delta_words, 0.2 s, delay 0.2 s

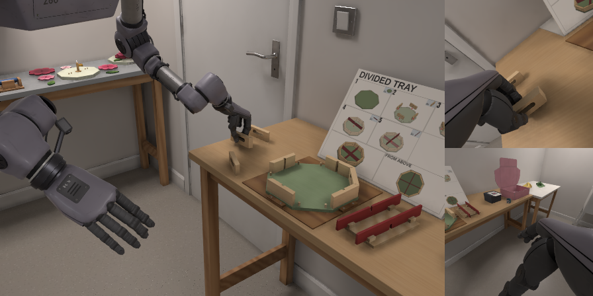R -185 430 615, 28 86 42, 82 0 -57, 96, tips 15 -12 123, 26 105 124, 5 106 125, -16 106 122, -40 102 103. L 51 577 1274, 0 100 0, -79 0 -61, 8, tips 15 -34 124, 21 -58 125, 5 -56 125, -11 -40 60, -27 -38 55. Base. Camera 610, -1 43 90, 100 1 0

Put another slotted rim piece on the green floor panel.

R right 0t500500500i500500500r500500500 L right 44 up 44 near 31 ccw 9 close 8t502477491i499510497m500511495r500499497l500499497 B500500500
